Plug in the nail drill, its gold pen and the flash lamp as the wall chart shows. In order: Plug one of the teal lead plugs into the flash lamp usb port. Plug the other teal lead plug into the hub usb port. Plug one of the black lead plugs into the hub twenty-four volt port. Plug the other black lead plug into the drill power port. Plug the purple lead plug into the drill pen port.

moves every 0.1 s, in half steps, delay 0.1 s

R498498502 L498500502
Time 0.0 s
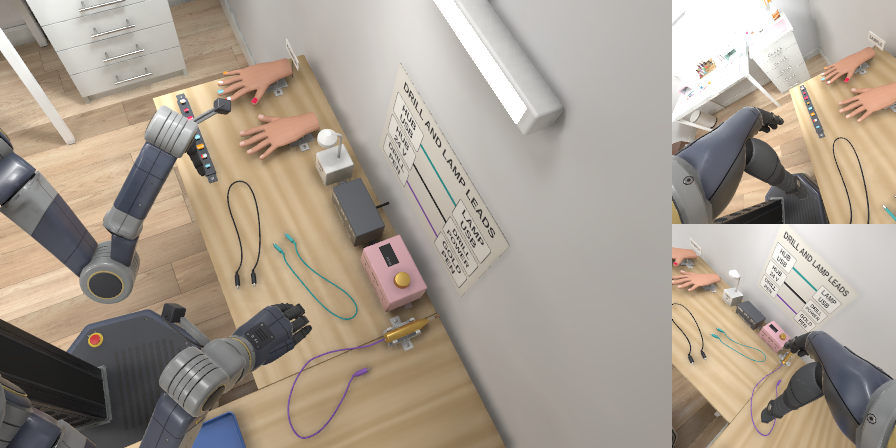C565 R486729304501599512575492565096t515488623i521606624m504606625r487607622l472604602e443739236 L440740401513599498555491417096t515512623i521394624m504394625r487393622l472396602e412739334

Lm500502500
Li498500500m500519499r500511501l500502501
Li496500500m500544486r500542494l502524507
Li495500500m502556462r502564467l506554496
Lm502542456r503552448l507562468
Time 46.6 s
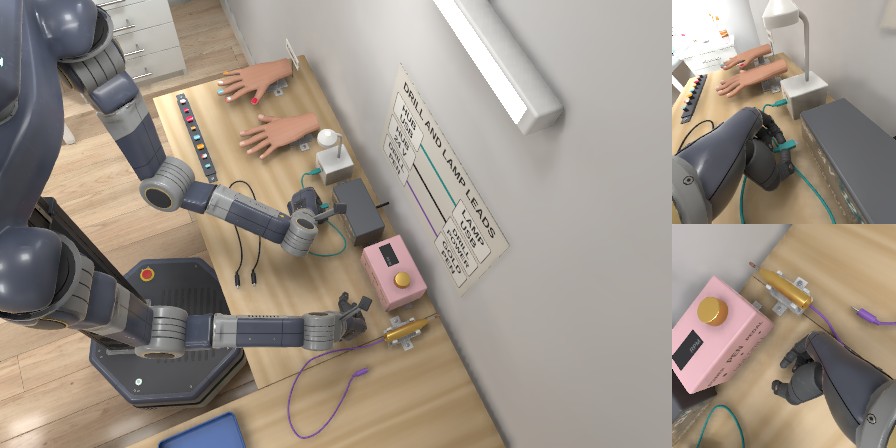C565 R530810342500561580563562453011t515528624i515566625m507543574r490540566l479539559e433759310 L512809403541589522537505407001t518465606i518442608m507455563r490457556l478458551e428754389

hold
hold
hold
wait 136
L502500502505502503500
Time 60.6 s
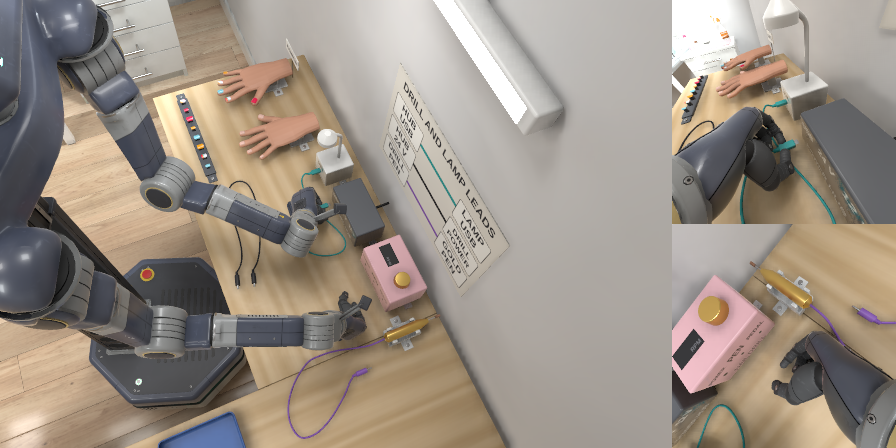C565 R530809342500561580563562453011t515528624i515566625m507543574r490540566l479539559e433759310 L512809403541589522537506407001t518465606i518442608m507455563r490457556l478458551e428754389

L505500505511504505500
L507500506
L507500506
L505498505
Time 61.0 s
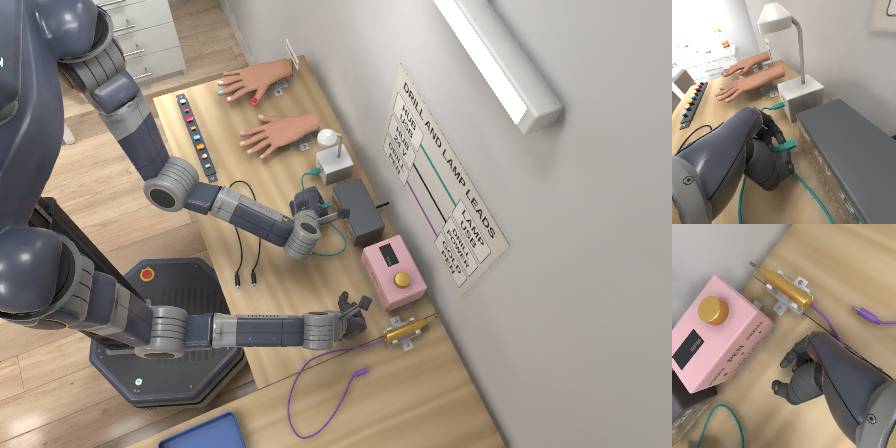C565 R530809342500561580563562453011t515528624i515566625m507543574r490540566l479539559e433759310 L514809404539588526535511407001t518465606i518442608m507455563r490457556l478458551e430753388

L503498505
L503498503
L503498503
L503500503
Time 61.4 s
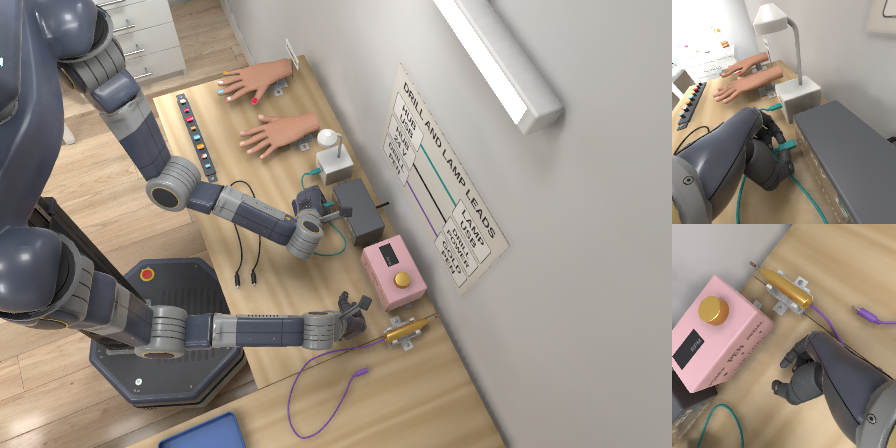C565 R530809342500561580563562453011t515528624i515566625m507543574r490540566l479539559e433759310 L515809405539588525535511407001t518465606i518442608m507455563r490457556l478458551e431752388

L503500503
L503498503
L503498503
L505498503
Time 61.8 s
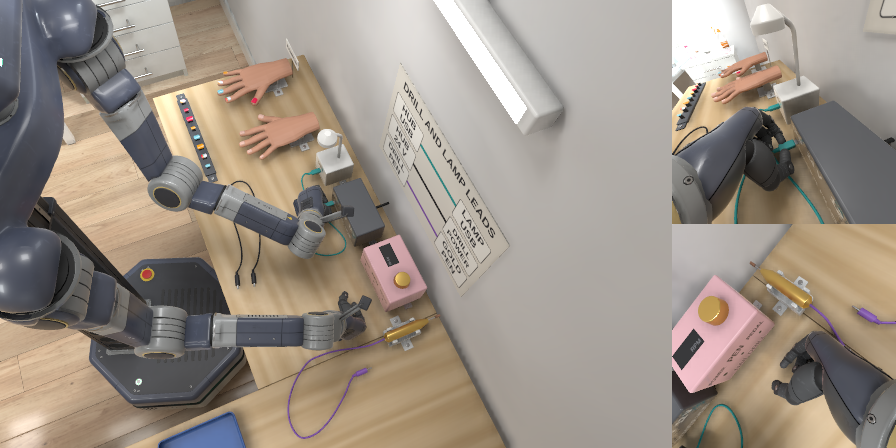C565 R530809342500561580563562453011t515528624i515566625m507543574r490540566l479539559e433759310 L516810405539588526536511407001t518465606i518443608m507455563r490457556l478458551e432752388

L507496504
L509496504
L510496502
L510496502
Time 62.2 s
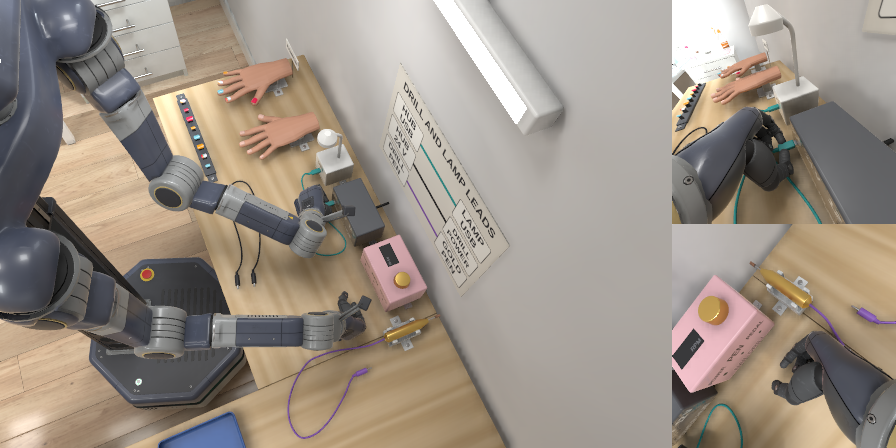C565 R530809342500561580563562453011t515528624i515566625m507543574r490540566l479539559e433759310 L516809406539588526536511407001t517464606i518442608m507455563r490457556l478458551e433752388

hold
hold
hold
hold
L510494502
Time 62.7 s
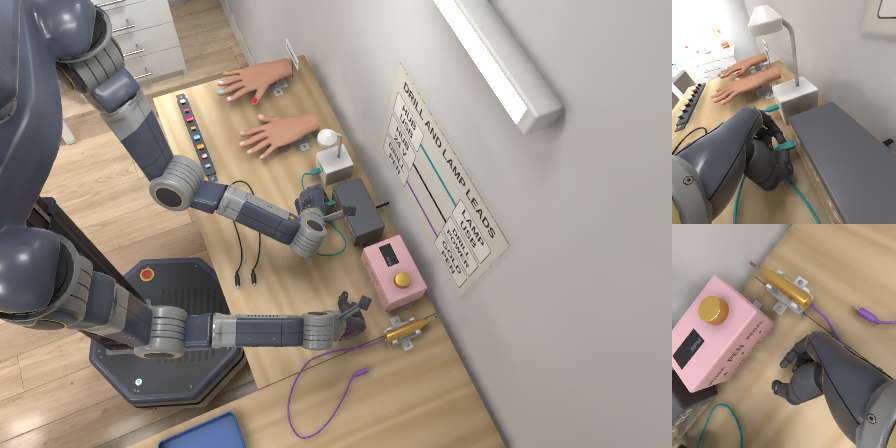C565 R530809342500561580563562453011t515528624i515566625m507543574r490540566l479539559e433759310 L517809406539588526536511407001t516464606i518442608m507455563r490457556l478458551e434751388

L514494503
L514494501
L516494502
L518494502
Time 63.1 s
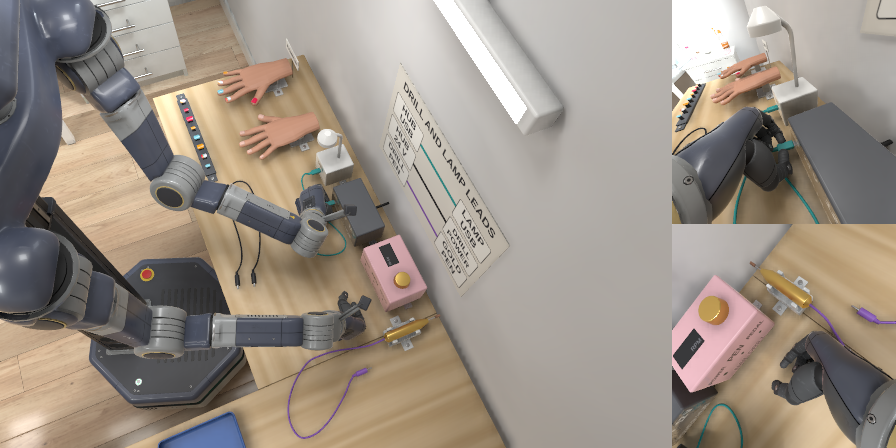C565 R530809342500561580563562453011t515528624i515566625m507543574r490540566l479539559e433759310 L517809406539589526536511407000t516464606i518442608m507455563r490457556l478458551e434751388

L520494502
L522494503
L522494503
R502500502
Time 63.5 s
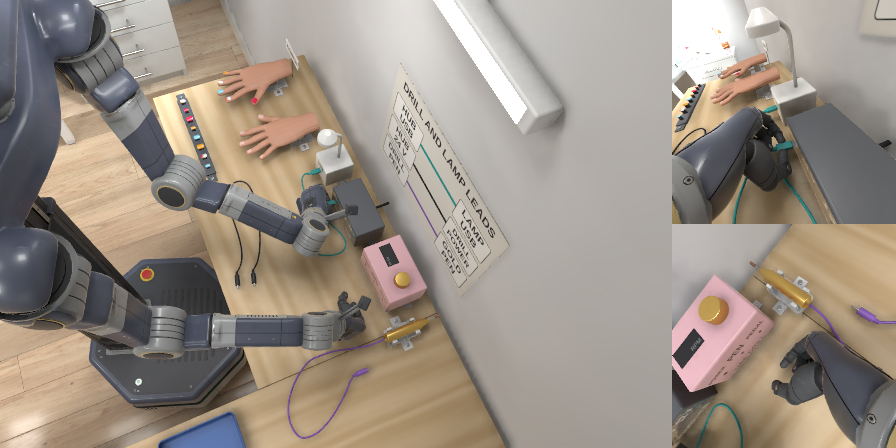C565 R530809342500561580563562453011t515528624i515566625m507543574r490540566l479539559e434759310 L518809406538589526536512407000t514464605i518442609m507455563r490457556l478458551e435750388

hold
L510496502
L505498503
L502498502
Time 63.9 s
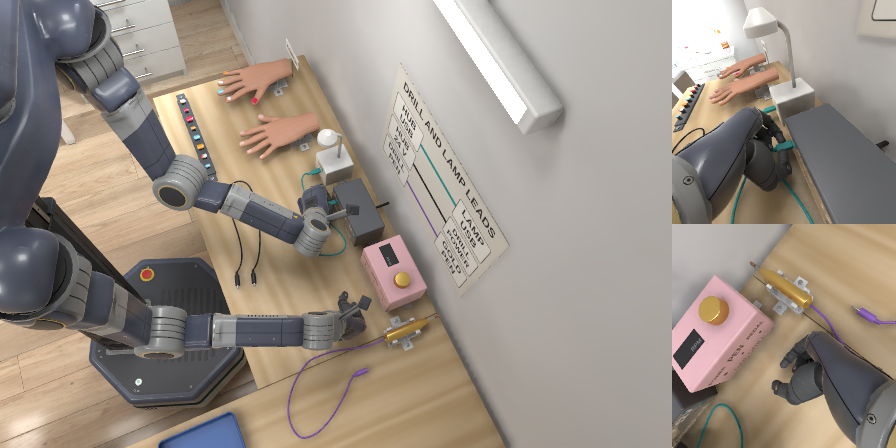C565 R530809342500561580563562453011t515528624i515566625m507543574r490540566l479539559e434759310 L518809406539588526536511407000t515464605i518442609m507455563r490457556l478458551e436750388

L500500502
hold
hold
L498498500
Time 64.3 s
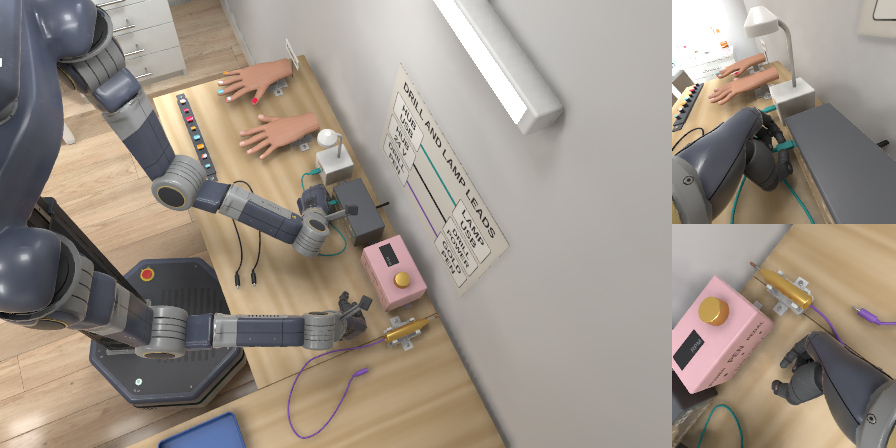C565 R530809342500561580563562453011t515528624i515566625m507543574r490540566l479539559e434759310 L518809406539588526536511407000t516464606i518442609m507455563r490457556l478458551e435751388

L494498499
hold
hold
hold
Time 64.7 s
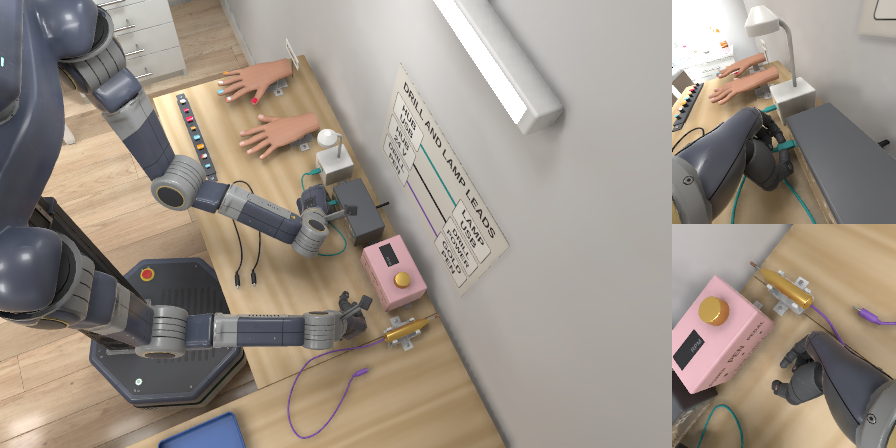C565 R530809342500561579563562453011t515528624i515566625m507543574r490540566l479539559e433759310 L518809406539588526536511407000t517464606i518442609m507455563r490457556l478458551e434751388

hold
R492490490497500495500
R485480476490500490500 Lt502488493i503512491m500500502r500501502l500501501
R474468459483500484500 Lt501499498i501500497m500501507r500502507l501502506
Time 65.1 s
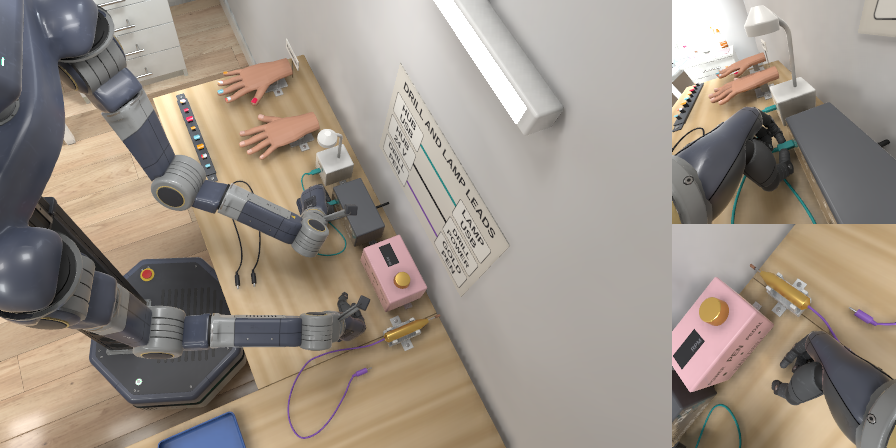C565 R529808340502562578564559451011t515528624i515566625m507543574r490540566l479539559e432760310 L518809406539588526536511407000t517464606i518442609m507455563r490457556l478458551e434751388

R465458445480500481500 Lt500507500i499492499m500500508r500502506
R461452436476498478500 L496498501t500509501i499490500m500501509l501502507
R462450434475498476500 L496496501t500509501i499491500r500500503
R462450434473500475500 L493486496t500504501i499496500
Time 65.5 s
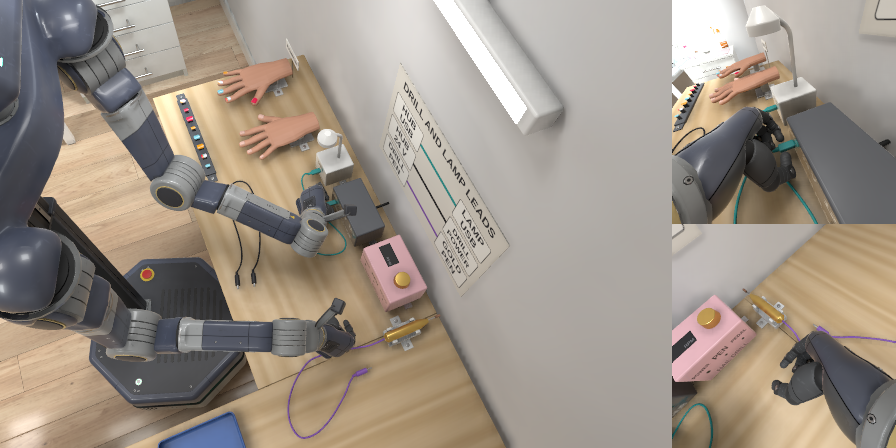C565 R522799327512573567572539443011t515528624i515566625m507543574r490540566l479539559e420762310 L517809406539588526535511407011t517471606i518434608m507456573r490460562l479461558e434751388

R462452434473500475500 L487474495t500500501i500501500r500500502
R459452436473500473500 L476460499502506500500t500499500r500500502
R458452433473500473500 L465450509502514498500r500500502
R460450434475498476500 L458452523503522497500
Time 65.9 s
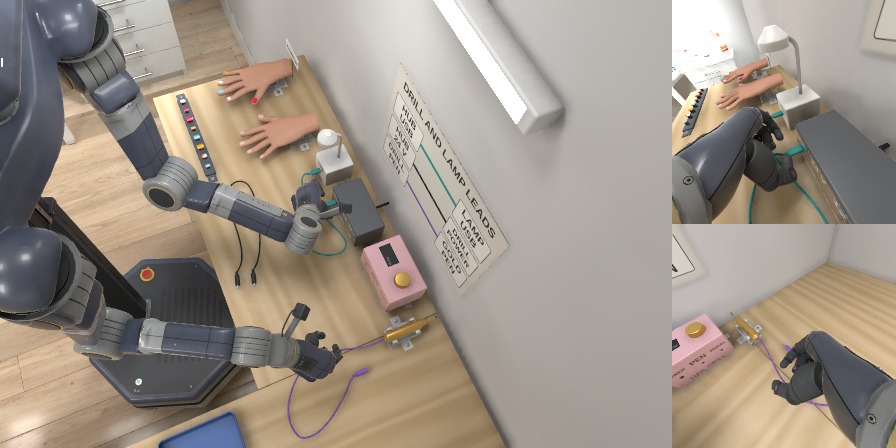C565 R515789311528582550577512438011t515528624i515566625m507543574r490540566l479539559e405763311 L514803405540588525532512406013t517473607i517433608m507457574r490460565l479461559e429754389

R461452436475500476500 L456458539503530497500
R462456440475500476500 L458462548503534497500
R465460445478500479500 L458462548503534497500
R474470459483500484500 L461464547503534497500
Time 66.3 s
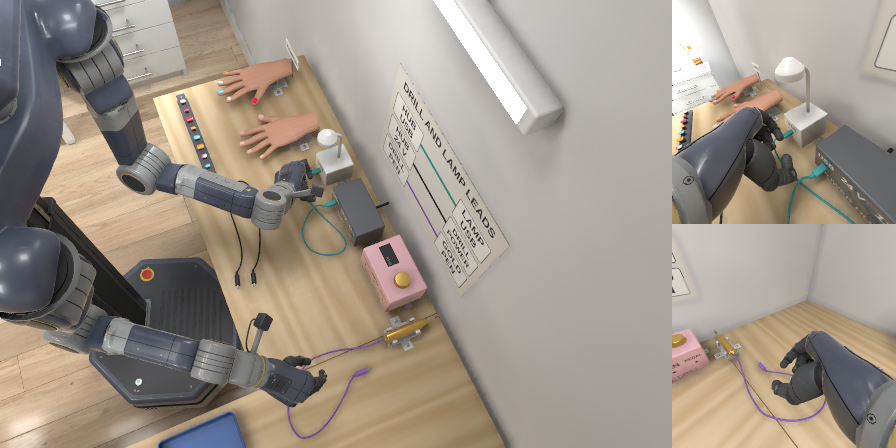C565 R507779296543583534577485438011t515528624i515566625m507543574r490540566l479539559e392761314 L505793413547587516510513401012t517473606i517434608m507457574r490460566l479461559e412761402

R483482474490500490500 L465466545503536497500
R493490486495500495500 L469468546505536495500
L475470548505534495500
L479472547503534497500
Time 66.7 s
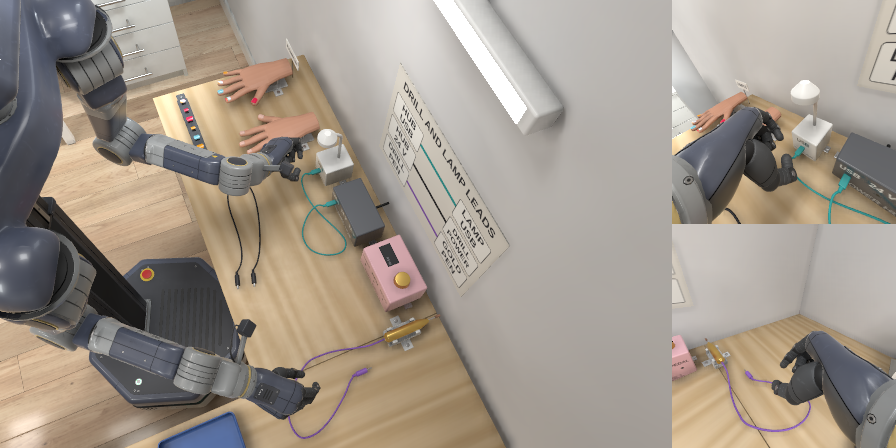C565 R504775290549582529576476440011t515528624i515566625m507544574r490540566l479539559e387759315 L497786423552585505483516403012t517473606i517434608m507457574r490460566l479461559e396762420

L483474547503534497500e442476567
L489478549503534495500e447472564
L494480546503534495500e449470554
L495482548503534497500e455468547
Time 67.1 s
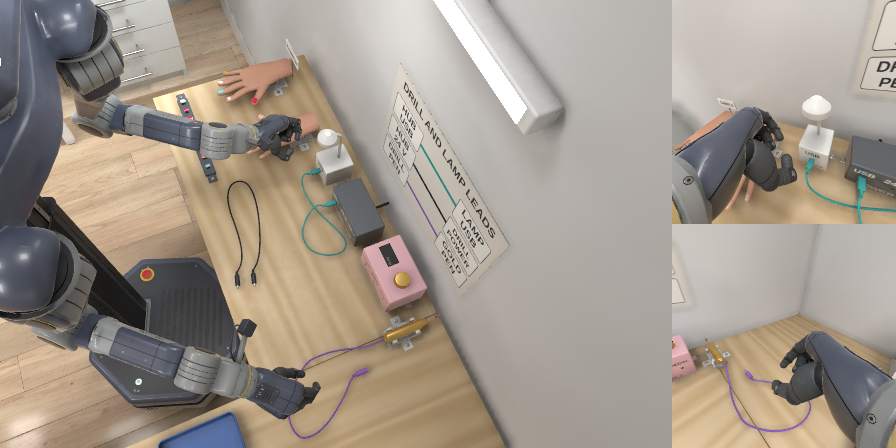C565 R505775291549582529576476440011t515528624i515566625m507544574r490540566l479539559e387759315 L495781433554584493459519411012t517473606i517434608m507457574r490460566l479461559e383757435

L498482547503534497500e462464551
L501482543503532495500
L499484539503528497500
L499490531503520497500
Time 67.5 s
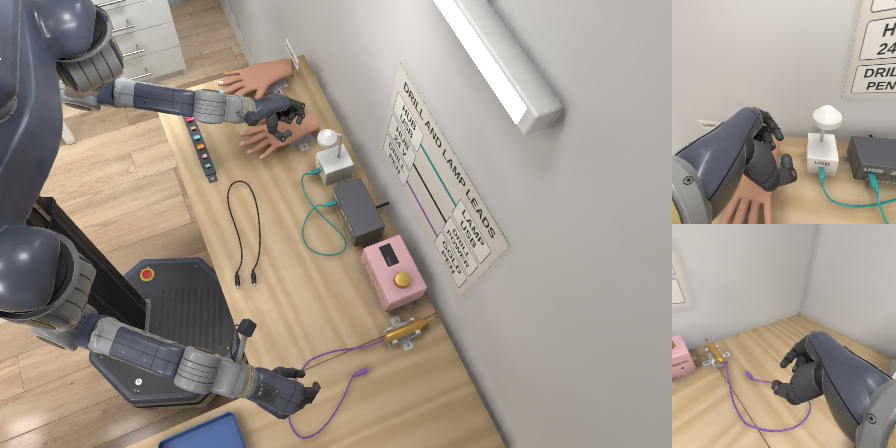C565 R505775291549582529576476440011t515528624i515566625m507543574r490540566l479539559e387759315 L495777443553583481438522425012t517473606i517434608m507457574r490460566l479461559e374750446

L500492518501512496500
L498496508500506498500
L498498500500502500500
hold
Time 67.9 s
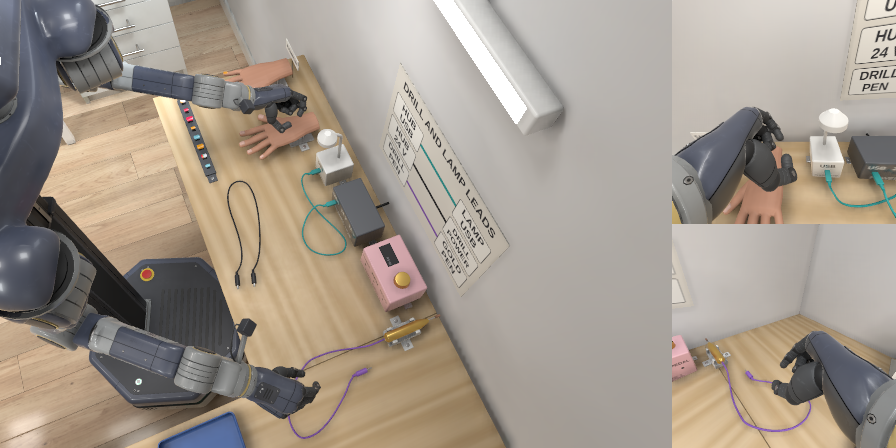C565 R505775291549582529576476440011t515528624i515566625m507543574r490540566l479539559e387759315 L495776446552582477432524431012t517473606i517434608m507457574r490460566l479461559e372744454

hold
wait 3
R497500497 L498498500
hold
R498500498
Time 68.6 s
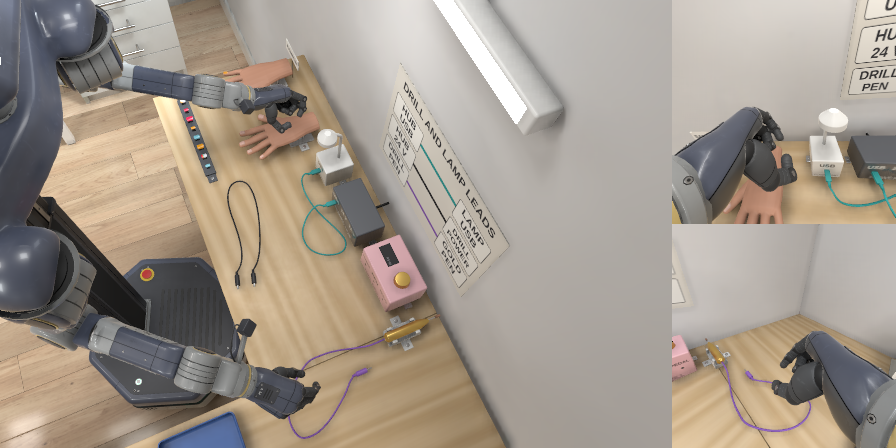C565 R504775291549582529576476440011t515528624i515566625m507544574r490540566l479539559e387759315 L495776446552582477432524430012t517473606i517434608m507457574r490460566l479461559e373744454

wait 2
Lt500500501i499499502
Lt501506509i498491511
Lt500519517i497477517
Lt500532516i499468514
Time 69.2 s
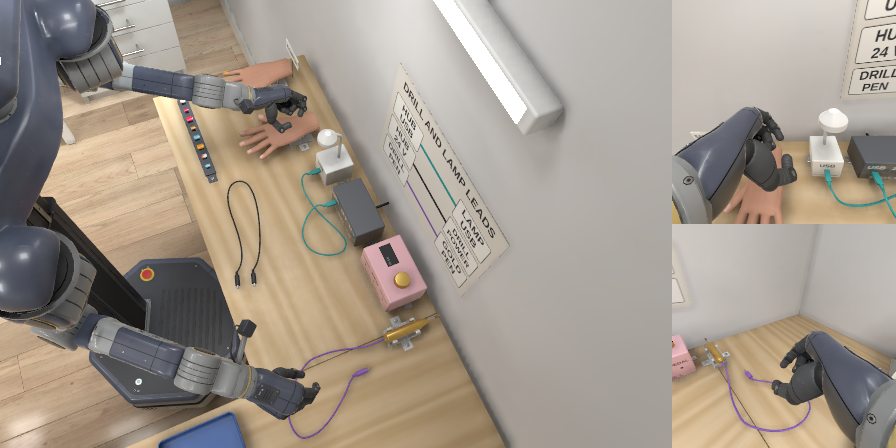C565 R505775290549582529576476440011t515528624i515566625m507543574r490540566l479539559e387759315 L495776446552582477432524430018t518476612i516428615m507457574r490460566l479461559e373744454

Lt499529508i500474505
Lt498521500
Lt498510498i501494498
Li500495498
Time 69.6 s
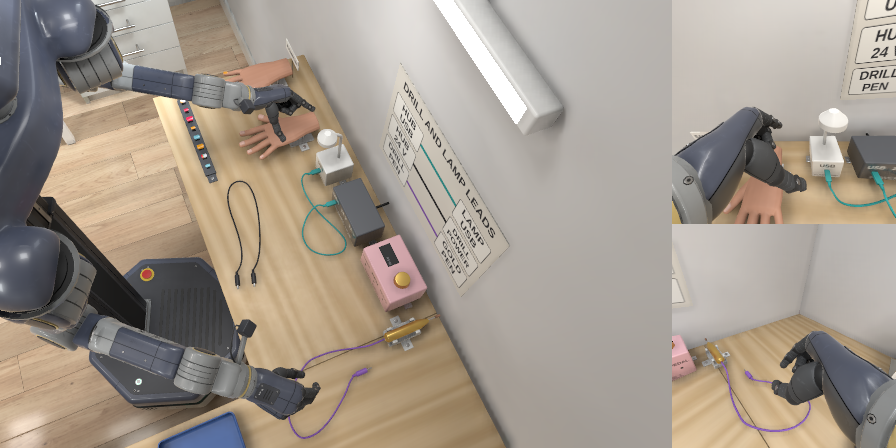C565 R505775290549582529576476440011t515528624i515566625m507543574r490540566l479539559e387759315 L495776446552582477432524430064t517507624i515400625m507457574r490460566l479461559e373744454

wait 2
Rt500499500i500501500
Rt500494501i500506501
Rt500481502i499522502
Rt500473501i499528501
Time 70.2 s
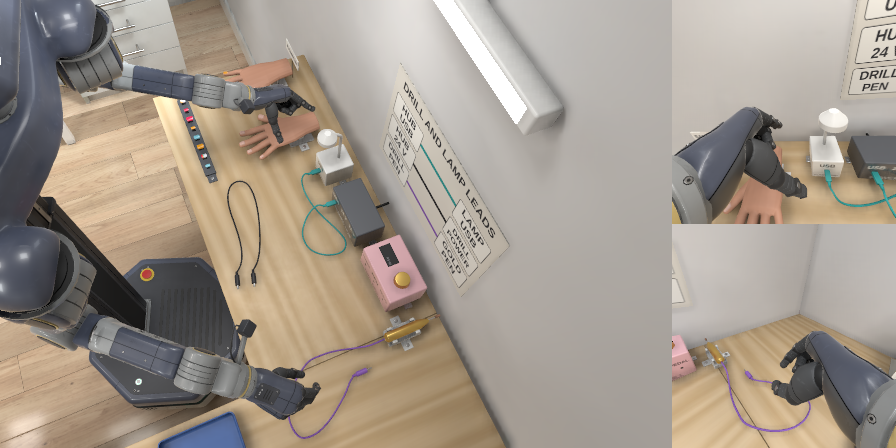C565 R505775290549582529576476440013t515527625i515567625m507544574r490540566l479539559e387759315 L495776446552582477432524430069t515512623i515399625m507457574r490460566l479461559e373744454

Rt501471499i500530498
Rt500476497i501519497
Ri501511497
hold
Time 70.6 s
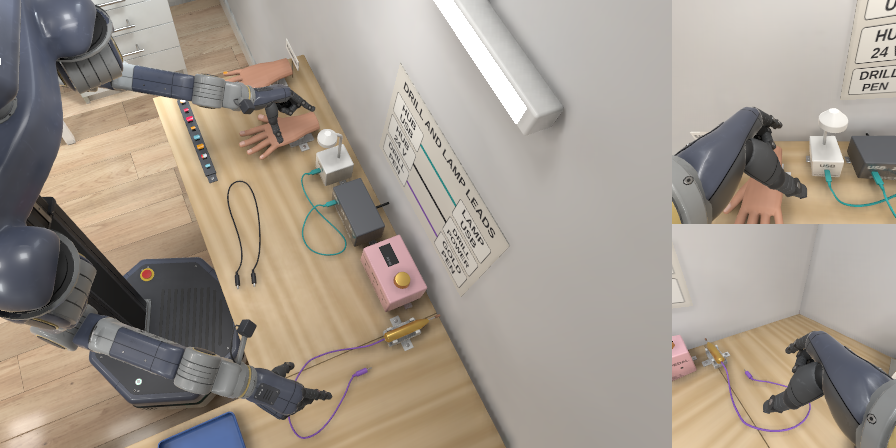C565 R505775290549582529576476440063t516495625i514601625m507543574r490540566l479539559e387759315 L495776446552582477432524430069t515512623i515399625m507457574r490460566l479461559e373744454

hold
hold
hold
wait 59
R500500502504502501500t500505501i500498500 L493502486502502502500t500496501i500501500
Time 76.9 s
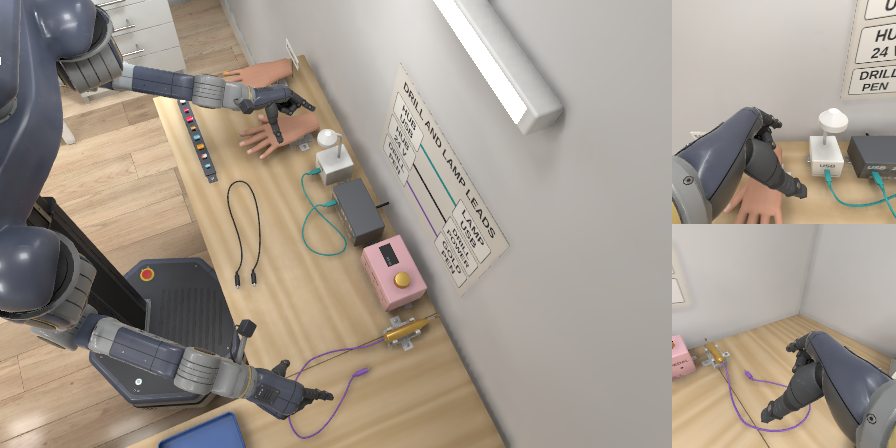C565 R505775290549582529576476440070t515488623i515602625m507543574r490540566l479539559e387759315 L495776446552582477432524430069t515512623i515398625m507457574r490460566l479461559e373744454

R501500506509506504500t500514501i500490500 L488504471505506505500t500485501i500510500
R502502509517510508500t500515499i500489500 L482506453508508508500t500483501i500511500
R503502513521514509500t500513496 L475510437510512510500t500486500e502504498
R505502515524516512500t500511490i500491489 L469512419511514513500t500487500i500509499e508504502
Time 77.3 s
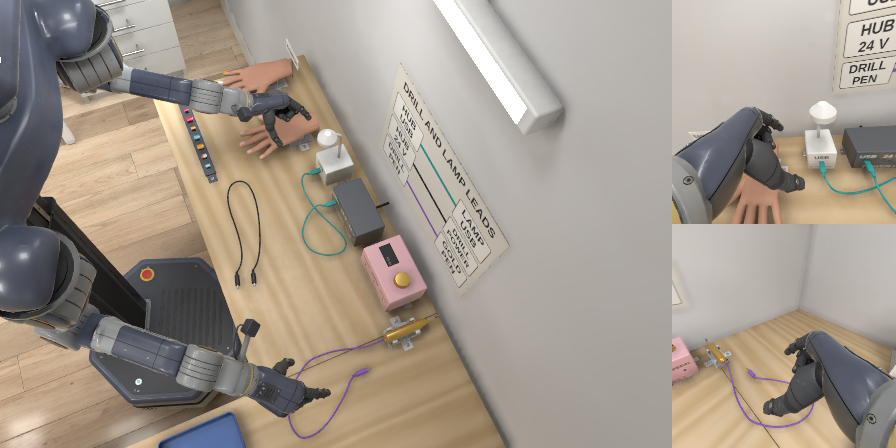C565 R505776292547582533574483435053t515500624i515592626m507543574r490540566l479539559e389760315 L492777440548585478429523434052t516499624i515408626m507457574r490460566l479461559e372744453

R504502517528516512500t501512484i501488482 L467514411513516515500t500485500i500512500e515508497
R504502517528518512500t501510487i501490484 L465516408515518516500t500486500i500513500e524514495
R504504517526518512500t501511491i501491491 L465518408515518518500t500489500i500513500e530518494
R506504520528516512500t500510497i501490498 L465516408513516517500t500492500i500512500e538524488
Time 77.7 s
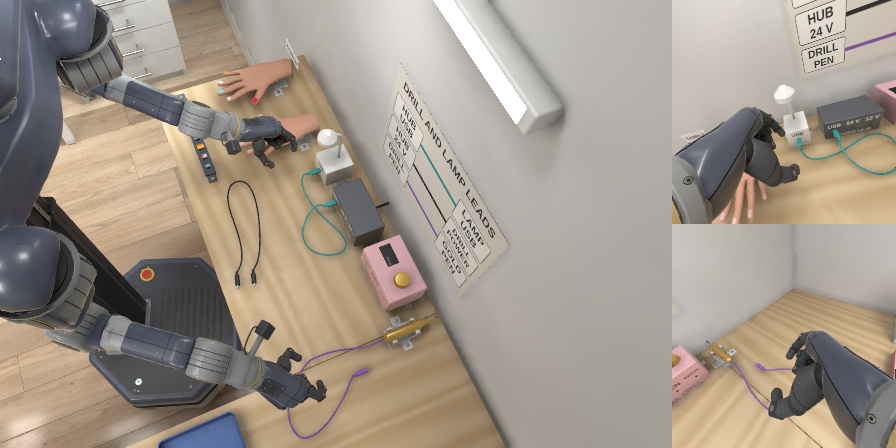C565 R506776296545578543565504424031t516515609i516578609m507543574r490540566l479539559e393761314 L485780421536592482419521445029t515483624i515420625m507457574r490460566l479461559e375746453

R506504520528516512500t500506499i501489500 L465516408513516515500t500492500i500511500e541528481
R504502517528516512500t500502500i500495500 L465516408515518516500t500499500i500503500e545532471
R504502517528516512500i500497500 L465516408515518518500t501488497i502513497m500500498r500500498l500499499e548534461
R504504519526518512500 L464516406513516517500t500499500i500501500m499500500r500500501l500500501e546534451
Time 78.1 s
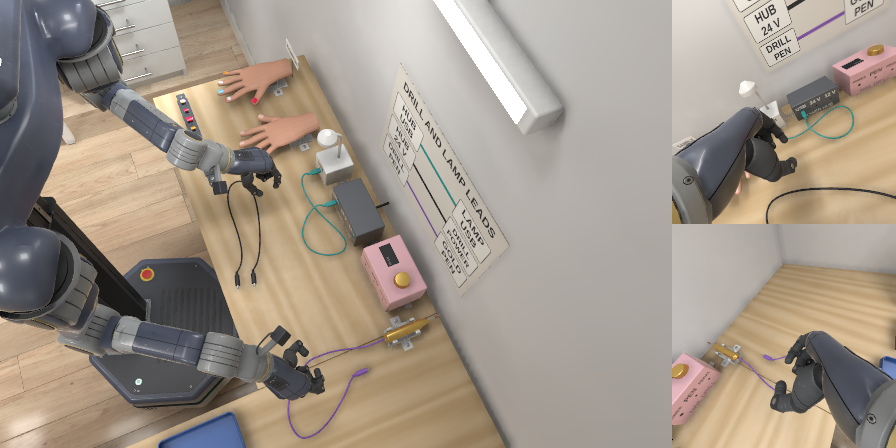C565 R508777302544572555552529420017t517524607i517567608m507543574r490540566l479539559e400763312 L477785399521597490410515460014t515474624i515433625m507457574r490460566l479461559e387754446

R504504519526518512500t500503500 L464516406513516517500t500489497i501512497m500500499r500500499l500500499e544532442
R502504519528516512500t501504500i500499500 L465516408515516516500t499503501i499497501m500500501r500500501l500500501
R504504519528516512500t500501499i500498499 L465518408515518516500t500495499i500505499m500499500r500500499l500500499
R504504519528516512500t500502499i500496499m500500497r500500497l500500498 L465518408513518517500t501488496i502511496m500500497r500500497l501499498
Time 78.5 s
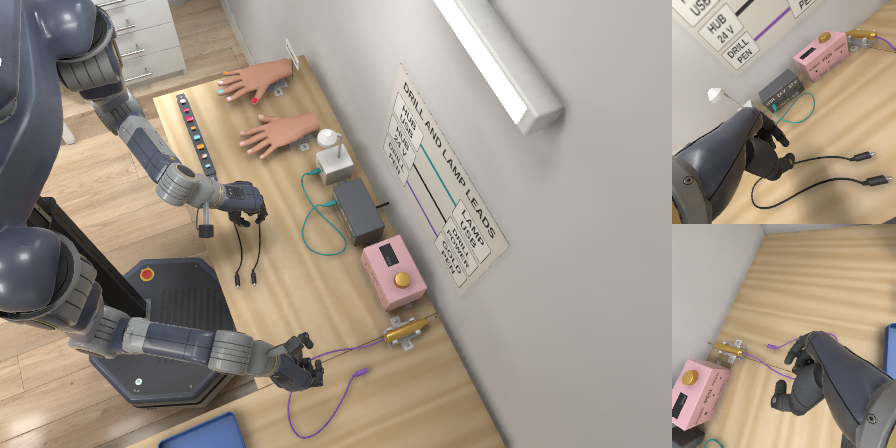C565 R509778306545565562539548421014t517526607i517567608m507543574r490540566l479539559e404763311 L470788381509600497405508471002t515467623i516441623m506457573r490460565l478461559e394759436

R504504519528516512500t500500499i500499500m499500500r500501500l501500500 L466518413513516517500t500503501i499496501m500500501r500500501l501500500
R504504519528518512500t500503500i500498500m500500499r500500499l501500499 L471526428511512513500m500500501
R503504521526518512500t501501501i500502501m500500502r500500502l500500501 L477532446508510510500r500500502l500500502
R501504521526516512500l500500501 L486532470l500500501
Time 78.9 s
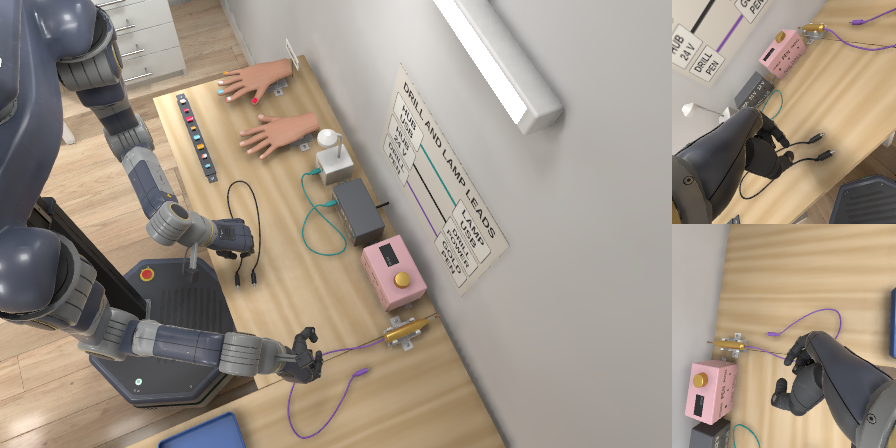C565 R510779310548555568523567430012t517527606i518564607m506543573r490540565l479539559e408763311 L463793362498600507402499483004t515467623i516439624m506457574r490460566l479461559e401763421

R503504521526516512500 L495526493
R503502521526516512500 L498516502
R502504519522514511500
R499502512517510508500
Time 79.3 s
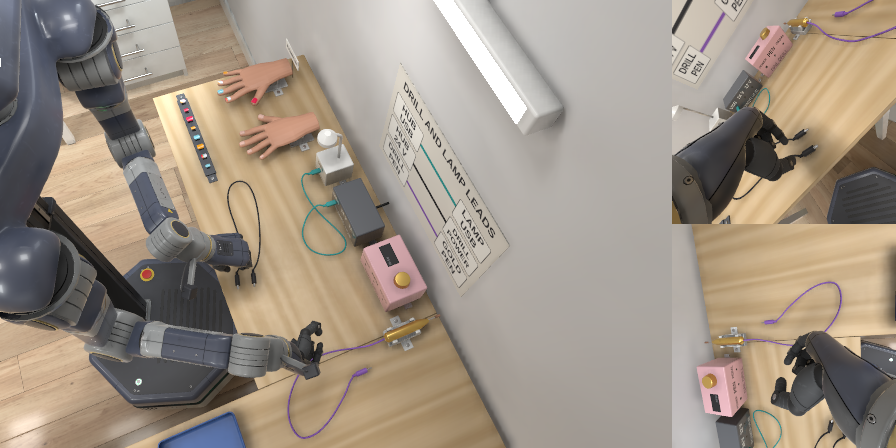C565 R511780315552546572508582443011t518528607i518566608m506543574r490540566l479539560e411763310 L461799358495600508401497485010t515471624i515436625m506456574r490460566l479461560e402763419

R500500508511506505500
hold
hold
hold
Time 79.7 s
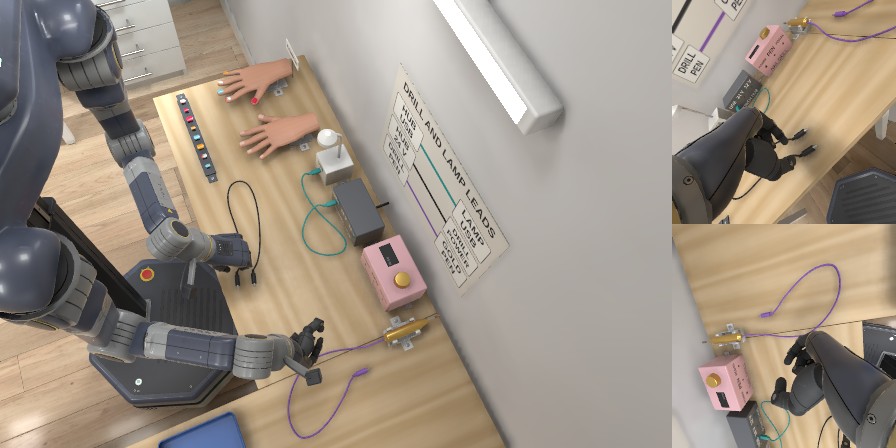C565 R512780317554542573501587450012t518528607i518566608m506543574r490540566l479539560e412763310 L461799358495600508401496485010t515471624i515436625m506456574r490460566l479461560e401763419

hold
hold
L500498502
hold
L500500502
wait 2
L497510495
L496522489
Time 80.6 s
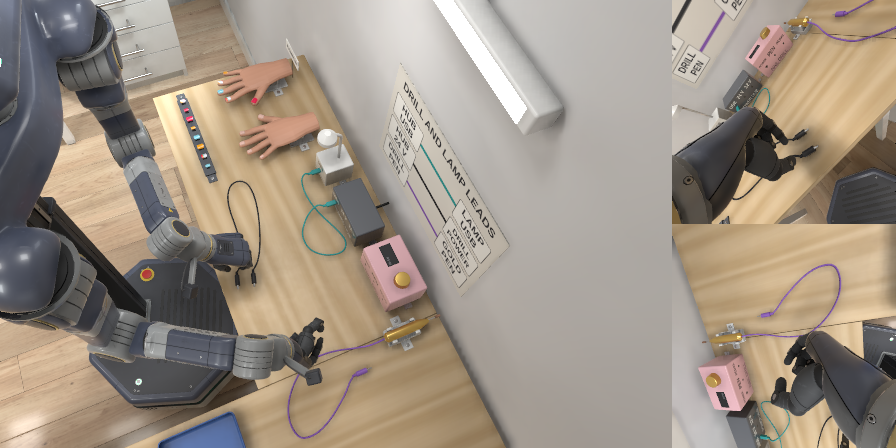C565 R512780317554542573501587450012t518528607i518566608m506543574r490540566l479539560e412763310 L461799358495600508401496485010t515471624i515436625m506456574r490460566l479461560e401763419

L496532481500502500500
L497540479
L498538483
L498530491
